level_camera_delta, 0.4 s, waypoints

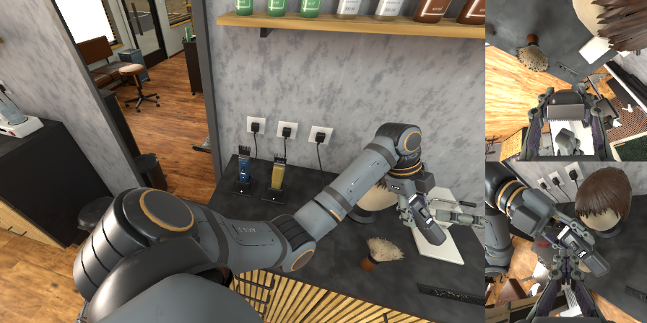R 449 397 251, -52 59 62, 81 56 16, 0. L 441 455 295, 48 83 -28, 80 -28 53, 43. Camera 710, 0 68 74, 100 0 0

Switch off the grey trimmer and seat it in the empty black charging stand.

R498512507500500500501 L500499500500500500490
